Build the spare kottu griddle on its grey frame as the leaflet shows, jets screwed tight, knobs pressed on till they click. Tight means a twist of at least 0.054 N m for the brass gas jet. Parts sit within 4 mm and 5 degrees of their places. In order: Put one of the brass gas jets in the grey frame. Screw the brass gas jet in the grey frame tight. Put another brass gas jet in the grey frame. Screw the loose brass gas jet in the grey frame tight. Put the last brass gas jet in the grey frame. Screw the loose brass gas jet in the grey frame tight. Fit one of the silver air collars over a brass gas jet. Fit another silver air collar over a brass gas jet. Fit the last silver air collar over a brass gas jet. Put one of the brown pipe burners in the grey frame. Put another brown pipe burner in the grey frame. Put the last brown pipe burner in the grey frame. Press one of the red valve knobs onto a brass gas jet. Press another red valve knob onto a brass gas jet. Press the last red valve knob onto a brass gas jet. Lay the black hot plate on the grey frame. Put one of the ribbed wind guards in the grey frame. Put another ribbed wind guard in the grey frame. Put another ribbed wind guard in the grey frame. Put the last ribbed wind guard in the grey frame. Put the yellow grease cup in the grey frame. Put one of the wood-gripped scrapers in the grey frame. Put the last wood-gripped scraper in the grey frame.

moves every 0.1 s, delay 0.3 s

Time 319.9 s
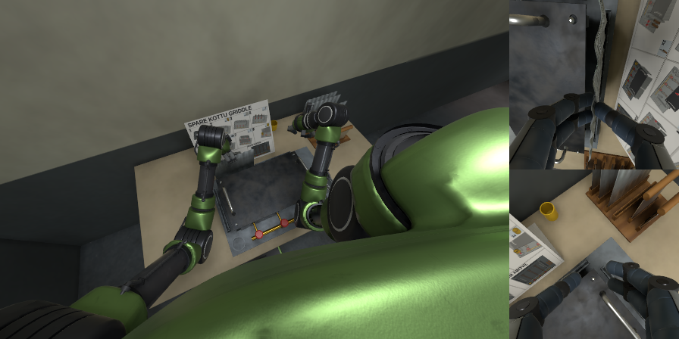C561 R551645379515590542598493479030t500476646i512523646m488523646e550651288 L474662356527596500463510592000t500507644i512493646m488493646e452645263

L499505499
L500505499
L500504498
hold
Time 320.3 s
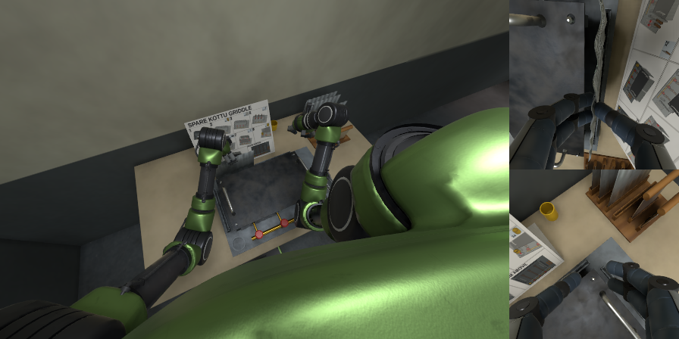C561 R551645379515590542598493479030t500476646i512523646m488523646e550651288 L474664356527596500463510593000t500507644i512493646m488493646e451645262

L499499499
L499499499
hold
hold
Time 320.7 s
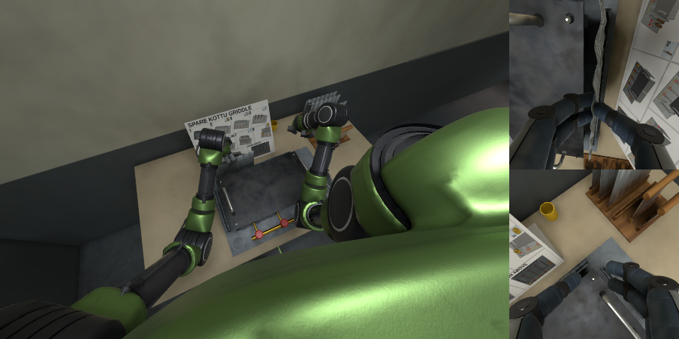C561 R551645379515590542598493479030t500476646i512523646m488523646e549651288 L474665356527596501463510593000t500507644i512493646m488493646e451645262

hold
Lt500477487i500523487m500523487
Lt500484492i500515492m500515492
Lt500496499i500504499m500504499
Lt500501500i500499500m500499500
Lt500502500i500498500m500498500
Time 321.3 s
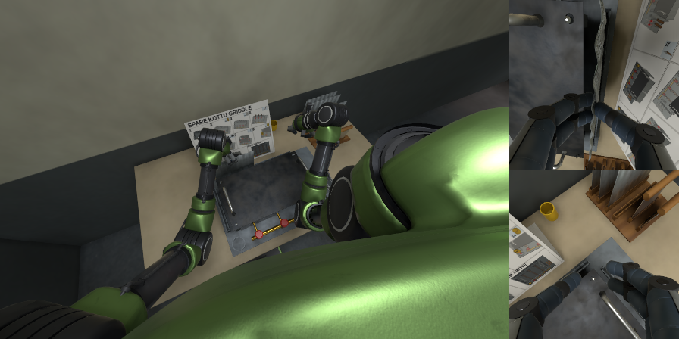C561 R551645379515590542598493479030t500476646i512523646m488523646e549651288 L474665356527596500463510592000t500508645i512492646m488492646e451645262

Lt500503499i500497499m500497499
Lt500505500i500495500m500495500
Lt500506500i500494500m500494500
Li500496501
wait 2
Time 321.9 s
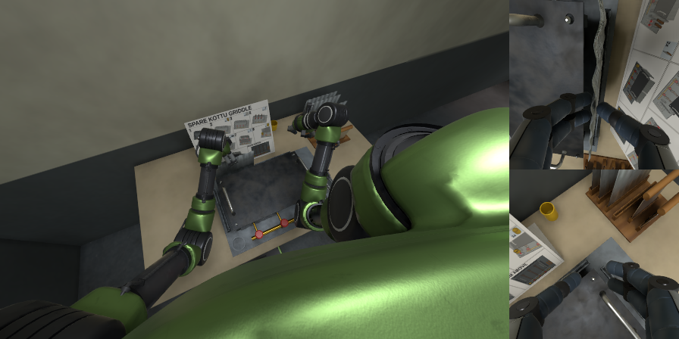C561 R551645379515590542598493479030t500476646i512523646m488523646e550651288 L474665356527596500463510592010t500514645i512487646m488487646e451645262

R502499502500501500500t500505500i500496500m500495500 L499496498t500501501
R508500511500504500500 L496485498
R518501523501509500500t500505500i500496500 L492475498500497501500t500507501i500493500m500493501
R530502539501516500500t500504500i500496500m500496500 L486471496499489502500t500507500i500492500m500493500
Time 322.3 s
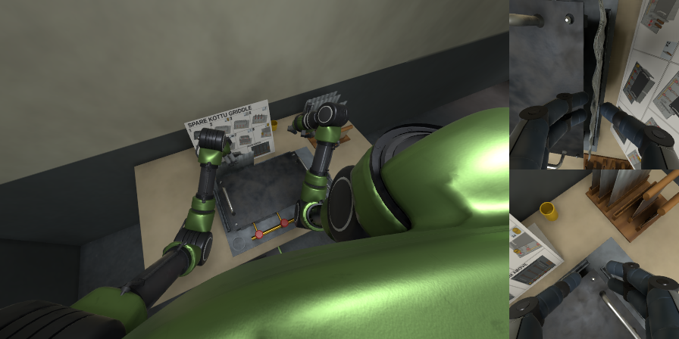C561 R552645379515590542598493479028t500477646i512522646m488522646e550651288 L474665356527596500463510592015t500516645i512485647m488485646e451645262

R539503552502522499500t500506498i500496499m500496499 L480474492498478503500
R545503560502527499500t500501500i500500501m500499500 L471479486497466504500m500497500
R546504563503529498500t500505498i500497499m500496499 L464483481497457504500
R547503563503531498500t500499501i500501501m500501501 L460486478496453505500
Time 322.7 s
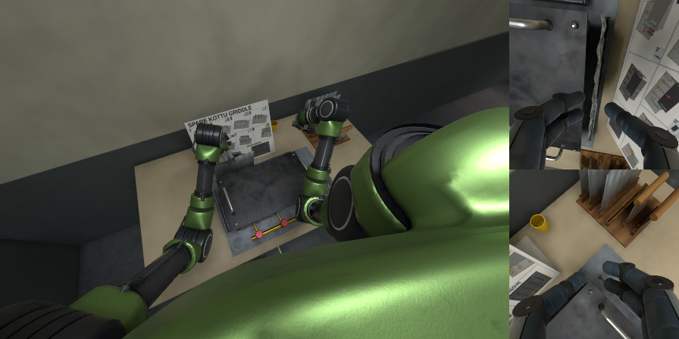C561 R560646390521590539593494464017t500483645i512517646m488517646e552649296 L470656355525597502453510588027t500523646i512478647m488479646e452644265

R547504563503531498500i500499500m500500501 L459489477497452505500
R547504563503531498500 L459491476504453505500
R547506563503530498500 L457493474512454506500
R547507563503529497500t500499500 L453494470521454507500
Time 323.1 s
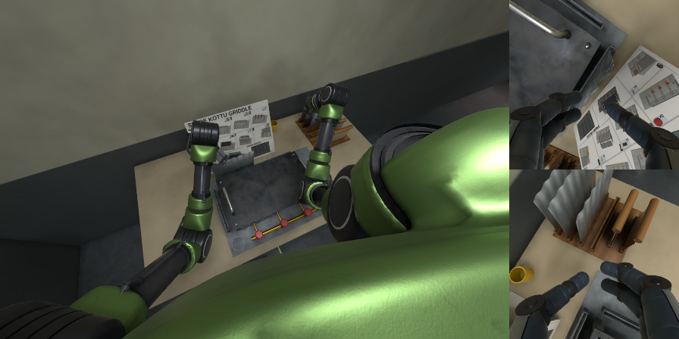C561 R576648412535589531575493434015t500484645i512517647m488516647e555642311 L458651349517598510416509553030t500524645i512477647m488478647e451644264

R544509558503526497500 L449495467526453507500
R535512547502521498500 L447496466530453503500
R524512532502514498500 L448496468532455498500
R513509517 L452497471533459490500
